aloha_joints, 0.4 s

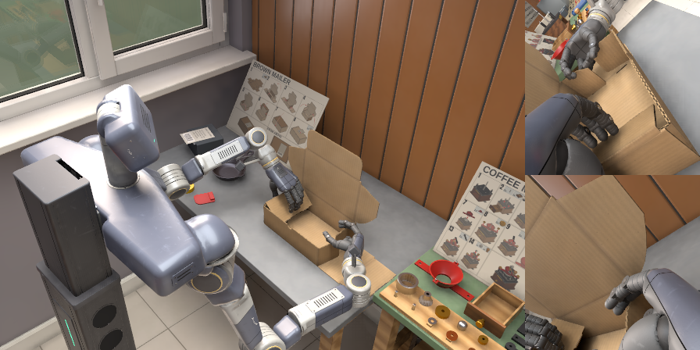R joints 48 25 -35 69 100 -59 -5, 582 -184 86, 15 98 -13, 99 -14 7, 48, tips 19 17 125, 23 80 125, 10 79 125, -10 41 64, -21 40 58. L joints 9 57 -34 51 70 -85 -75, 587 21 60, 8 -14 -99, 6 99 -14, 50, tips 15 -15 124, 21 -80 125, 4 -81 125, -12 -79 122, -28 -81 109. Torso joints 447. Base. Camera -393 -818 1175, 57 55 -61, 70 -72 1
[0.149, 1.002, -0.585, 0.889, 1.228, -1.486, -1.304, 0.52, 0.015, -0.015, 0.124, 0.021, -0.080, 0.125, 0.004, -0.081, 0.125, -0.012, -0.079, 0.122, -0.028, -0.081, 0.109, 0.831, 0.444, -0.619, 1.205, 1.750, -1.035, -0.093, 0.50, 0.019, 0.017, 0.125, 0.023, 0.080, 0.125, 0.010, 0.079, 0.125, -0.010, 0.041, 0.064, -0.021, 0.040, 0.058, 0.447, 0.000, 0.000, 0.000]

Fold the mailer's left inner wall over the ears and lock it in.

[0.119, 1.026, -0.654, 0.887, 1.128, -1.482, -1.248, 0.34, 0.016, -0.028, 0.123, 0.021, -0.073, 0.125, 0.004, -0.074, 0.125, -0.012, -0.073, 0.122, -0.027, -0.075, 0.109, 0.825, 0.443, -0.620, 1.182, 1.752, -1.035, -0.093, 0.53, 0.015, 0.014, 0.124, 0.023, 0.080, 0.125, 0.007, 0.079, 0.125, -0.010, 0.041, 0.064, -0.021, 0.040, 0.057, 0.446, 0.000, 0.000, 0.000]
